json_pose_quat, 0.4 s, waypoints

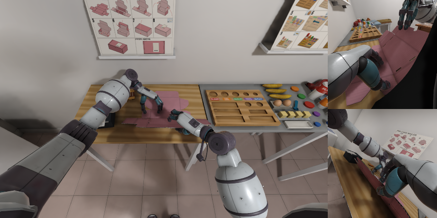R 493 -56 128, 44 41 -80, 59 55 60, 41, tips 21 27 153, 30 88 154, 6 88 155. L 659 80 26, -46 -8 -88, 0 100 -8, 69, tips 25 -14 154, 30 -103 155, 7 -104 154. Base. Head 0 52. Camera 128 -1 719, 62 0 -79, 0 -100 0
{"right": {"position": [0.493, -0.056, 0.128], "rotation": [0.126, 0.378, 0.871, 0.288], "gripper": 0.041, "thumb": [0.021, 0.027, 0.153], "index": [0.030, 0.088, 0.154], "middle": [0.006, 0.088, 0.155]}, "left": {"position": [0.659, 0.080, 0.026], "rotation": [0.237, -0.010, -0.971, 0.041], "gripper": 0.069, "thumb": [0.025, -0.014, 0.154], "index": [0.030, -0.103, 0.155], "middle": [0.007, -0.104, 0.154]}, "base": [0.000, 0.000, 0.000], "head": [0.000, 0.907]}

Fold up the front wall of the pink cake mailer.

{"right": {"position": [0.568, -0.054, 0.154], "rotation": [0.077, 0.424, 0.887, 0.165], "gripper": 0.039, "thumb": [0.020, 0.029, 0.153], "index": [0.030, 0.089, 0.155]}, "left": {"position": [0.656, 0.082, 0.012], "rotation": [0.241, -0.007, -0.970, 0.043], "gripper": 0.073, "thumb": [0.014, -0.010, 0.153], "middle": [0.005, -0.103, 0.155]}, "head": [-0.002, 0.908]}
